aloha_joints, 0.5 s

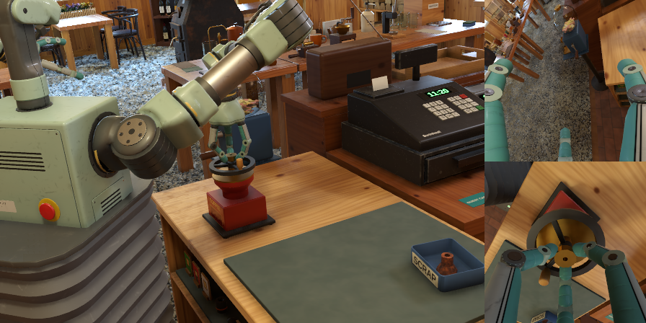R joints -50 141 47 117 -89 76 -105, 435 -219 1069, 0 0 -100, 81 -58 0, 24, tips 0 -20 146, 17 9 147, -17 10 147. L joints 96 68 -44 144 -130 105 -73, 419 238 1302, 82 -29 -50, -39 -91 -11, 142, tips 0 82 147, 71 -41 147, -71 -41 147. Torso joints 417. Base. Camera -832 -774 1590, 86 36 -36, 35 -93 -10
[1.683, 1.180, -0.762, 2.510, -2.270, 1.824, -1.269, 1.00, 0.000, 0.082, 0.147, 0.071, -0.041, 0.147, -0.071, -0.041, 0.147, -0.876, 2.463, 0.819, 2.035, -1.558, 1.328, -1.831, 0.17, 0.000, -0.020, 0.146, 0.017, 0.009, 0.147, -0.017, 0.010, 0.147, 0.417, 0.000, 0.000, 0.000]

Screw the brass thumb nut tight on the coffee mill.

[1.678, 1.182, -0.762, 2.512, -2.271, 1.820, -1.267, 1.00, 0.000, 0.082, 0.147, 0.071, -0.041, 0.147, -0.071, -0.041, 0.147, -0.881, 2.463, 0.820, 2.031, -1.555, 1.327, -0.484, 0.06, 0.000, -0.008, 0.141, 0.001, 0.002, 0.138, -0.001, 0.000, 0.138, 0.418, 0.000, 0.000, 0.000]
